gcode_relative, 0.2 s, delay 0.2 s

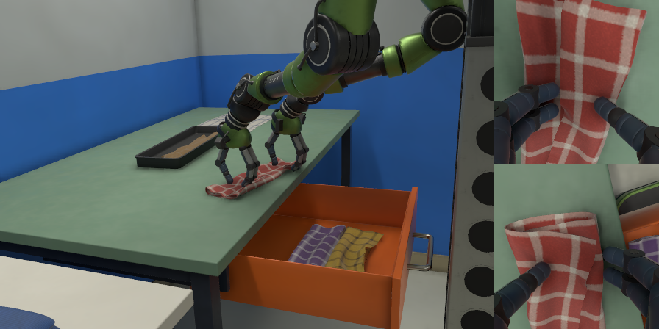R 380 -216 819, 6 -2 -100, -97 22 -6, 52, tips 0 -35 146, 12 34 146, -12 34 146. L 451 -43 819, -3 0 -100, 99 -15 -3, 34, tips 0 26 146, 12 -25 146, -12 -25 147. Base. Camera -48 1023 1204, 39 -88 -28, -92 -39 -5

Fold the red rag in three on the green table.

T1 G91 G1 X0.0 Y0.0 Z0.0 A0.0 B0.0 C0.0 S52.8
T2 G91 G1 X1.2 Y-0.4 Z-0.1 A0.0 B0.0 C0.0 S17.2
T2 M100 (thumb) 0.0 -4.1 -0.1
T2 M100 (index) 0.0 3.9 0.5
T2 M100 (middle) 0.0 4.9 0.0
